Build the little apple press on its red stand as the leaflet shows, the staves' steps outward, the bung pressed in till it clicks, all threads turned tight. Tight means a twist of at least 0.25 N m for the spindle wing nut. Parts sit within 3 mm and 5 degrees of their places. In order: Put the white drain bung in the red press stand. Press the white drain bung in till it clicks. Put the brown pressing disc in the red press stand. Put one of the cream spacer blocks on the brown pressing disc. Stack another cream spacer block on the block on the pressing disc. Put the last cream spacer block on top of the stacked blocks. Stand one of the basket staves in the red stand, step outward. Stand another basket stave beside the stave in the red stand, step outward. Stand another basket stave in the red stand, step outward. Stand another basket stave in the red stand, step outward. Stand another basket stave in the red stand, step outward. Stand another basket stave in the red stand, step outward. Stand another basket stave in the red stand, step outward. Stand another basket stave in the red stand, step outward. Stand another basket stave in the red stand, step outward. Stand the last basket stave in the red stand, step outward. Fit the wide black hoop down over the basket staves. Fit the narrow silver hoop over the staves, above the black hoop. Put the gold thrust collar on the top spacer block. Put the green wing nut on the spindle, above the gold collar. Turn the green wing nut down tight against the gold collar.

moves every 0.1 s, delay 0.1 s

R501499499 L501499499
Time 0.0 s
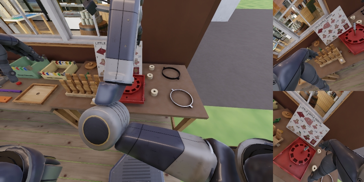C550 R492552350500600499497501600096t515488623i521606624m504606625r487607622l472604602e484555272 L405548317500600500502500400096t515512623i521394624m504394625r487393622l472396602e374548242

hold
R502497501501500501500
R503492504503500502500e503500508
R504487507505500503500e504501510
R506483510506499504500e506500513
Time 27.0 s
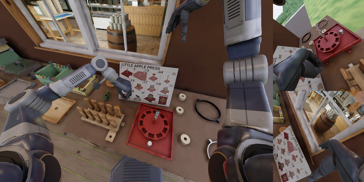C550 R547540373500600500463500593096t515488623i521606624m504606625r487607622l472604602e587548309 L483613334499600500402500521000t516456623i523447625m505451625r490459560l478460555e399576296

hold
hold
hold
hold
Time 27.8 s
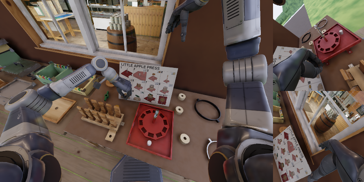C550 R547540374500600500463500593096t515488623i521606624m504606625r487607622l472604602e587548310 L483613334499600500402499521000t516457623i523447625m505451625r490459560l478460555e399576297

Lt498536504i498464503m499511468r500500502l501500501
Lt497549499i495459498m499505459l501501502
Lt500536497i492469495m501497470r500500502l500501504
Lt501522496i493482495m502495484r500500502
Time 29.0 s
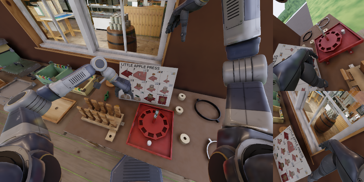C550 R547540374500600500463500593096t515488623i521606624m504606625r487607622l472604602e587548310 L481614336499600498401500512054t515500624i516407625m506457574r490460566l479461559e398576295

L488504512496479500500t500498500i500504500m500499500r499500500
L485505515495474500500t499500500e490500490
L483505516495472499500m500500501e488498488
L482505516495471499500e489500488
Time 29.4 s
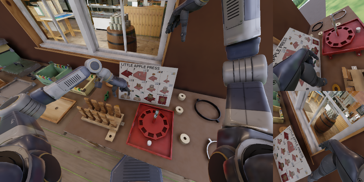C550 R547540374500600500463500593096t515488623i521606624m504606625r487607622l472604602e587548310 L475616342502600490403500475048t515496625i516411625m506456574r490460566l479461559e393577290

L483506516495471498500e490501488
L483506517496471497500e490500488
L482505518496471497500t501500500e491500489
L482506518496470497500e493499491
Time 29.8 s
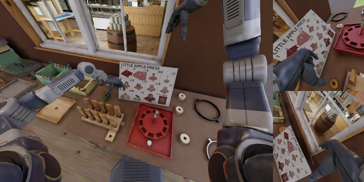C550 R547540374500600500463500593096t515488623i521606624m504606625r487607622l472604602e587548310 L468619350512598486424500435048t515496625i516411625m506456575r490460566l479461559e389577285

L482507521497470496500e495501492
L482508525498471495500e498502496
L482510530498471495500e501502501
L482512535498471495500e505503506
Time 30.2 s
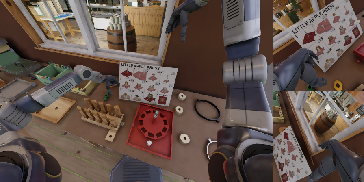C550 R547540374500600500463500593096t515488623i521606624m504606625r487607622l472604602e587548310 L460623362525596489461500408048t515496625i516411625m506456575r490460566l479461559e387577283

L482512539499470495500e509504511
R500500499 L482513542500470495500e512504514
L483514543500471495500e515504517
L483514543501471495500
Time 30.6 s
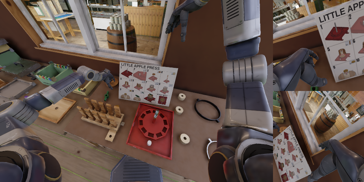C550 R547540374500600500463500593096t515488623i521606624m504606625r487607622l472604602e587548310 L452629381535594501505499400048t515496625i516411625m506456575r490460566l479461559e392579288

L483513542502470495500
L483513542502470495500
L485515539503472495500e528507523
L487517535503475496500e529506520
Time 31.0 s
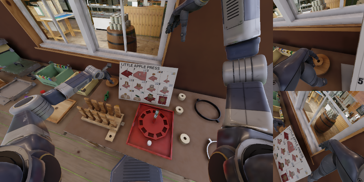C550 R547540374500600500463500593096t515488623i521606624m504606625r487607622l472604602e587548310 L444636401538590520547499412048t515496625i516411625m506456575r490460566l479461559e402582296

L490515528503480497500e529506520
L493514521502485498500
L495511512502491499500
L498508505501495500500
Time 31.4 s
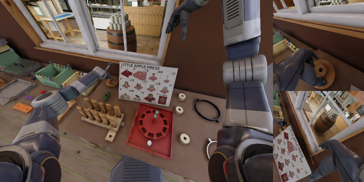C550 R547540374500600500463500593096t515488623i521606624m504606625r487607622l472604602e587548309 L440642411535588531566500425048t515496625i516411625m506456575r490460566l479461559e411585302

L500504501
L500501499
hold
hold
hold
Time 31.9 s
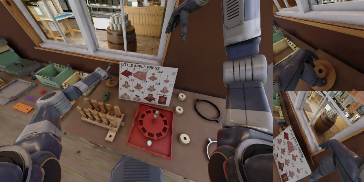C550 R547540374500600500463500593096t515488623i521606624m504606625r487607622l472604602e587548309 L440644412534588531568500426048t515496625i516411625m506456575r490460566l479461559e413585303

hold
hold
L501498498
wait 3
L499504498t500497500i500507501
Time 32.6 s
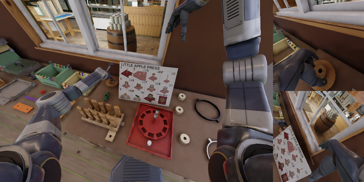C550 R547540374500600500463500593096t515488623i521606624m504606625r487607622l472604602e587548310 L440644412534588531568500426048t515496625i516411625m506456575r490460566l479461559e413585303

L499509497
L500513497t500497500
L500514497t500497500i500504500
L500512498t500497500
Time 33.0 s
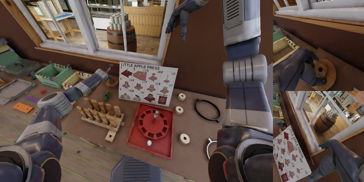C550 R547540374500600500463500593096t515488623i521606624m504606625r487607622l472604602e587548310 L440648411535588531568500426041t515493625i516417626m506456575r490460566l479461559e414588302

L500508498t500497500i500504500
L500504498t500497500i500505500
Lt500496500i500505500
L500499499t500496500i499500500
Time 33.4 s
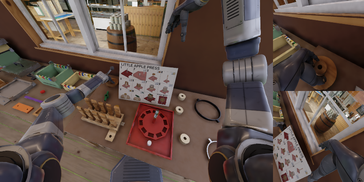C550 R547540374500600500463500593096t515488623i521606624m504606625r487607622l472604602e587548309 L440652411534588531568500426035t515489625i516422626m506456575r490460566l479461559e415589302

Lt500496500
Lt500496500
Lt500496500
Lt500495500
Lt500500499i500502500
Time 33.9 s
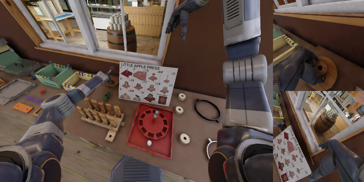C550 R547540374500600500463500593096t515488623i521606624m504606625r487607622l472604602e587548310 L440652411534588531568500426030t515484625i515421626m506456575r490460566l479461559e415589302

Lt500494499i501508499m500500499r500500499
Lt501486498i502517497m500500497r501500497l500500498
Lt502476495i503525494l501500497
Lt502475494i503525494m500500497r500500497
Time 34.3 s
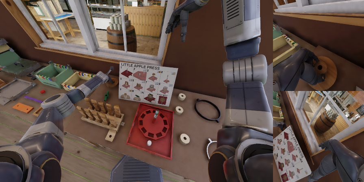C550 R547540374500600500463500593096t515488623i521606624m504606625r487607622l472604602e587548309 L440652411534588531568500426026t515481624i515425625m506456573r490460564l478461558e415589302

Lt502473493i503526493m500500497r500500497l501499498
Lm500500497r500500497l501499498
Lt502474493m500500497r500500497l500500498
Lm500500497r500500497l500500498
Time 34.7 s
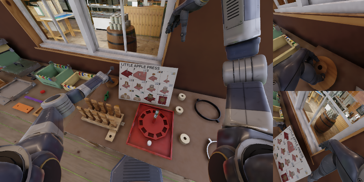C550 R547540374500600500463500593096t515488623i521606624m504606625r487607622l472604602e587548309 L440652411535588531568500426025t515480624i515425625m506456569r490460561l479460555e415589302

L500496498
L500492498i503527493m500500497r500499498l500499498
L500483499
L500474499e494487502
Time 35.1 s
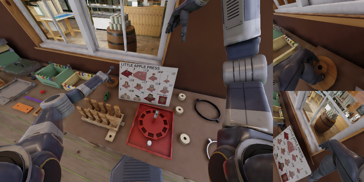C550 R547540374500600500463500593096t515488623i521606624m504606625r487607622l472604602e587548309 L440650411534588531568500426025t515480624i515425625m506456565r490459558l479460552e413588302

L500464498m500499498r499499499l500499499e492483503
L500457498e491481502
L500452499e493479503
L500448499r500499499e494477503
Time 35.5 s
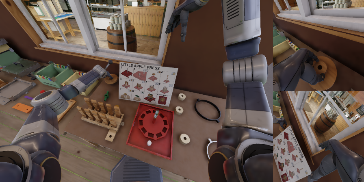C550 R547540374500600500463500593096t515488623i521606624m504606625r487607622l472604602e587547309 L440633411534588532568500426025t515480624i515425625m506455563r490459557l478458551e409579302

L500446499e495476502
L501447498e498476504
L500447498e500477504
L500448499e502475504
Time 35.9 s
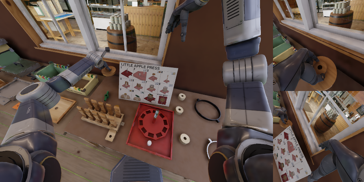C550 R547540374500600500463500593096t515488623i521606624m504606625r487607622l472604602e587547309 L440610411534588531568500426025t515480624i515425625m506455563r490458556l478458551e406568303

L501448498e503473504
L503450496
L506456491500503500500
L511464485500506500500
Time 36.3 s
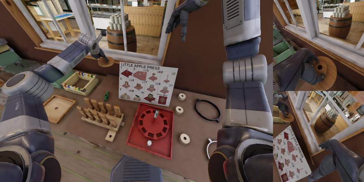C550 R547540374500600500463500593096t515488623i521606624m504606625r487607622l472604602e587548309 L441588410535588531567500426025t515480624i515425625m506455563r490458556l478458551e406558303

L517473477500509500500
L522481471500511500500e489494492
L527487466500513500500e488497491
L530492462500515500500e488501491
